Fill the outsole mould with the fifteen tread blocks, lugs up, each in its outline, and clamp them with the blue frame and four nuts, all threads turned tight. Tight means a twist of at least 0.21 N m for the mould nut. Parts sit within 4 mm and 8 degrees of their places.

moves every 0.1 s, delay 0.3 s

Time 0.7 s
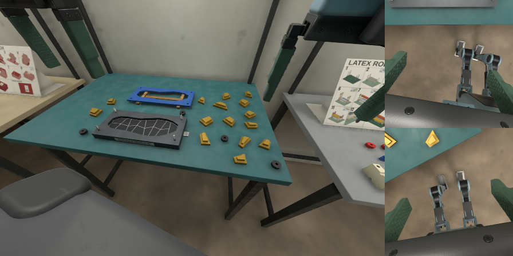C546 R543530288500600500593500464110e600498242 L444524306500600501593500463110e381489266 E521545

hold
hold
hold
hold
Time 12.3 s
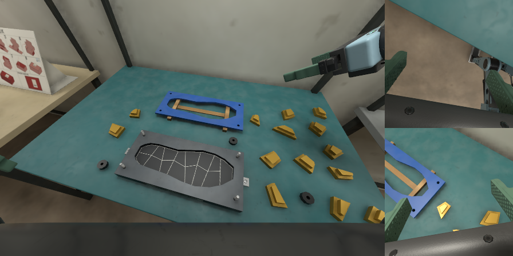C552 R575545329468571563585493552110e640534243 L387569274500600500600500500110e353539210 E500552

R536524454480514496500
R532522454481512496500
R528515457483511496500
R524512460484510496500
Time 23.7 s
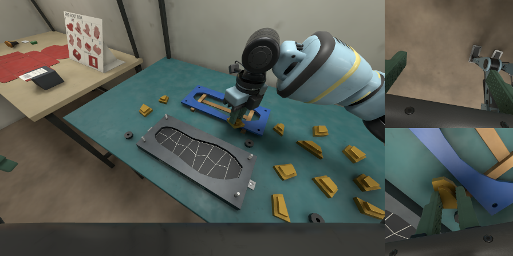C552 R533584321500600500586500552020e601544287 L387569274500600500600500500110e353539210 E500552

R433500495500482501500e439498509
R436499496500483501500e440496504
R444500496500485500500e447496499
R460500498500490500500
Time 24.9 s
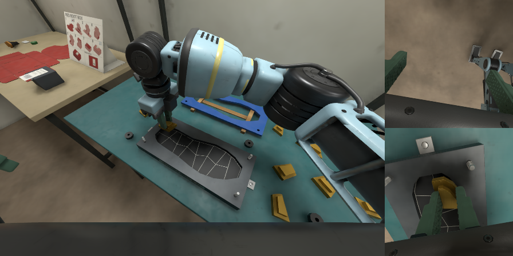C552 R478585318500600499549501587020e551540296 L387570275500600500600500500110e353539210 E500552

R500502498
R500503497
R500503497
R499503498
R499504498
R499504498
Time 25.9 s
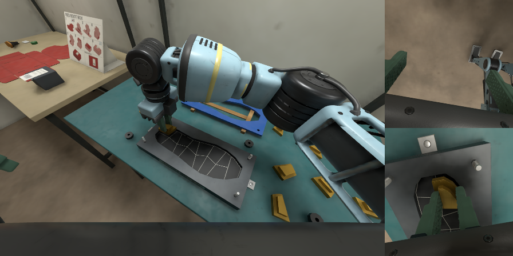C552 R478587317500600500549500587020e551542296 L387570275500600500600500500110e353539210 E500552

R500503502
R500502502
R500502502
R500502502
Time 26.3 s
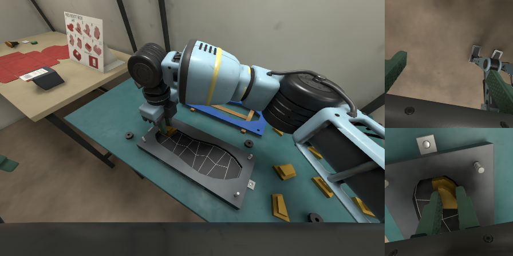C552 R478589317500600499549501587020e551543296 L387570275500600500600500500110e353539210 E500552

hold
R500499501
hold
hold
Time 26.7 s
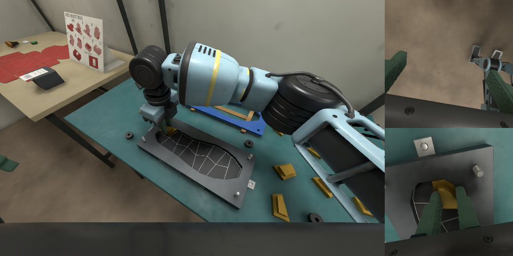C552 R478591318500600499549501587020e551544296 L387570275500600500600500500110e353539210 E500552

R500500501501500500510
R500500501501500500506
R500500501500500500500
hold
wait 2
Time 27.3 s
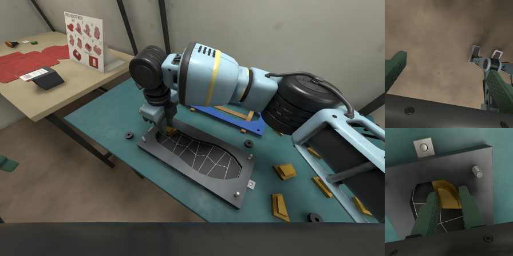C552 R478591318500600500549500587026e551544296 L387570275500600500600500500110e353539210 E500552

R501495500
R503489499
R513487499500501500500
R525489498500503500506
R544494496500505500500e544497503
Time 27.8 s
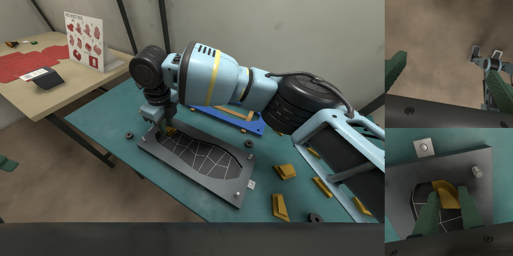C552 R478590318500600499549501587026e551544296 L387570275500600500600500500110e353539210 E500552

R559498493500506500500e559499500
R568500492500506500500e568503494
R570500491500506500500e567504488
R571501491499507499500e567504482
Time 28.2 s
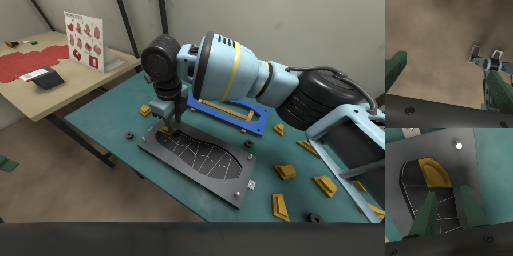C552 R488585317500600500553500585032e562542296 L387569275500600500600500500110e353539210 E500552

R571500492499507499500e565503476
R571500492500507500500e562502470
R571500491500507500500e560501464
R571501491499507499500e556501460
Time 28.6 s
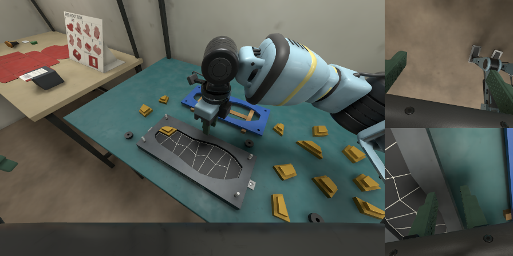C552 R518585313500600500560500580032e591543291 L387569275500600500600500500110e353539210 E500552

R571500491499507499500e551501456
R570500492499507499500e547500452
R570500492500507500500e541499449
R569500492500506500500e536498447
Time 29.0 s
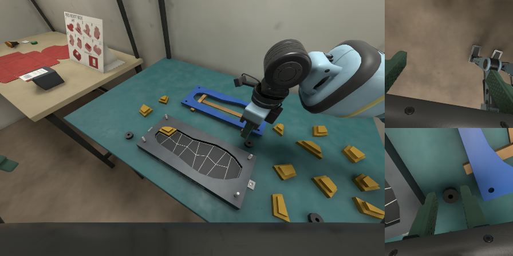C552 R548585309500600500568500573032e617544276 L387569275500600500600500500110e353539210 E500552

R569500491500506499500
R558502493499506499500
R545504495499505500500
R527504497
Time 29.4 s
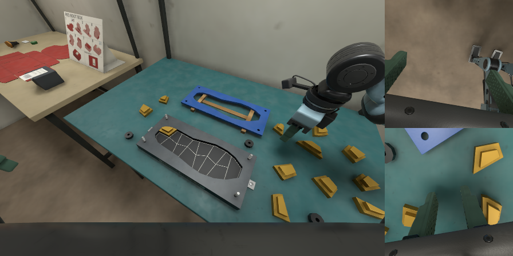C552 R579585305499600500575500566032e635544254 L387570275500600500600500500110e353539210 E500552

R512504499500501499500
R503502500
hold
hold
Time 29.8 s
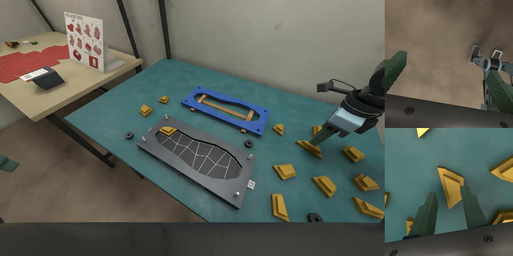C552 R599587303499600500580501561032e642544240 L387570275500600500600500500110e353539210 E500552

hold
R500502501
R500504502
R500508502
R500512501500501501500
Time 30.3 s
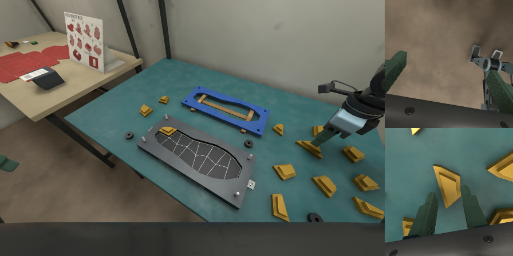C552 R599587303500600500580500560032e642544240 L387570275500600500600500500110e353539210 E500552

R500514500
R500513500501500500500
R500510500
R500505500
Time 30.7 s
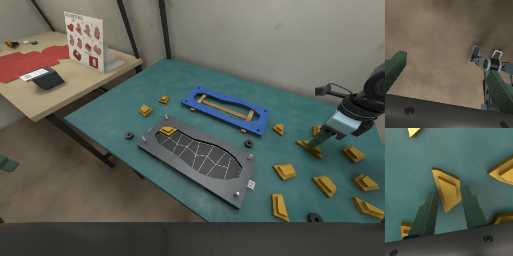C552 R599591303500600500580500560032e642545240 L387570275500600500600500500110e353539210 E500552

hold
R500500500
R500500500500500500477
hold
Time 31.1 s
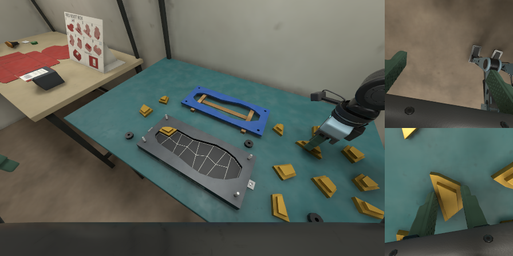C552 R599595303500600500580500560032e642545239 L387570275500600500600500500110e353539210 E500552

hold
hold
hold
hold
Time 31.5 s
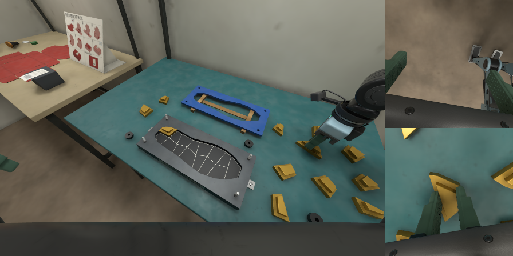C552 R599595303500600500580500560021e642545239 L387570275500600500600500500110e353539210 E500552

R499494500500501500500
R495486499500502500500
R484470496500507500500
R471458492500513500500
R457460488500519499500e491488524
R447471485500524499500e486489532
